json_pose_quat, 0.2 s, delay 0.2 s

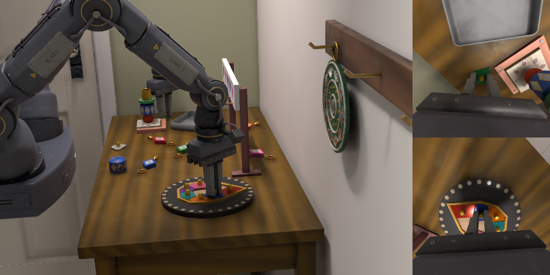R 522 -191 35, 0 0 -100, -76 -65 0, 11. L 413 518 19, 0 0 -100, -67 -74 0, 25. Base. Camera 447 -1550 603, 5 95 -31, 100 -6 -5
{"right": {"position": [0.522, -0.191, 0.035], "rotation": [0.000, 0.909, -0.417, 0.000], "gripper": 0.011}, "left": {"position": [0.413, 0.518, 0.019], "rotation": [0.000, 0.933, -0.360, -0.002], "gripper": 0.025}, "base": [0.000, 0.000, 0.000]}

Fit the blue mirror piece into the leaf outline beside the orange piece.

{"right": {"position": [0.522, -0.190, 0.033], "rotation": [0.001, 0.909, -0.417, 0.001], "gripper": 0.025}, "left": {"position": [0.413, 0.519, 0.019], "gripper": 0.008}}
